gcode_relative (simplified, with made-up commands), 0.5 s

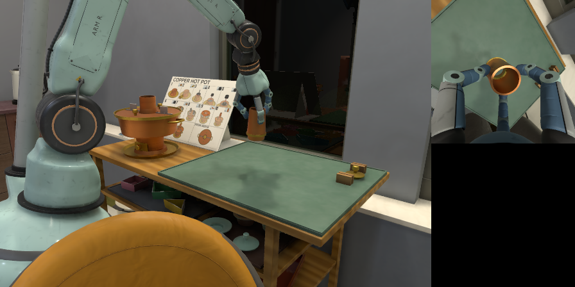R 496 25 197, 38 17 -91, 52 -85 6, 49, tips 0 -33 146, 29 17 146, -26 15 146. Base. Camera -163 -704 389, 55 79 -28, 82 -57 -1

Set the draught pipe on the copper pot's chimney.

G91 G1 X-39.1 Y106.3 Z29.2 A0.8 B0.9 C13.1 S33.6
M100 (index) 0.6 -1.6 0.2
M100 (middle) -0.9 -1.0 0.9
